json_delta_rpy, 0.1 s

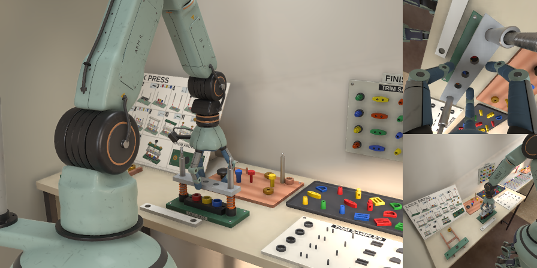R 364 -79 90, -1 1 -100, 95 -30 -2, 67, tips 0 -41 147, 36 21 146, -35 21 146. Base. Camera -826 -505 610, 89 33 -30, 34 -94 -3

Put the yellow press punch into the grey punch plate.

{"arm": {"position": {"x": -0.8, "y": -0.5, "z": 5.0}, "grip": 0.46}}
